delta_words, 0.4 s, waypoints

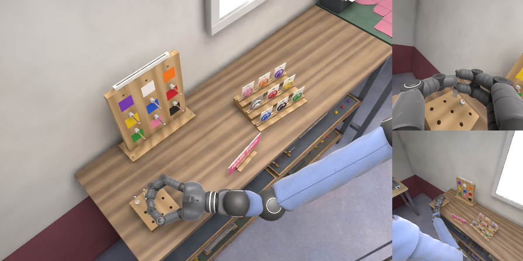R -190 939 381, -99 11 12, 9 -26 96, 0, tips 0 -12 159, 15 9 160, -15 8 159. Base. Camera 1069, -4 83 55, 100 5 0

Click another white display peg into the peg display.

R right 20 up 52 away 26 tipaway 21 ccw 22 tipright 10t500512492i500491495m500491495 B500500500
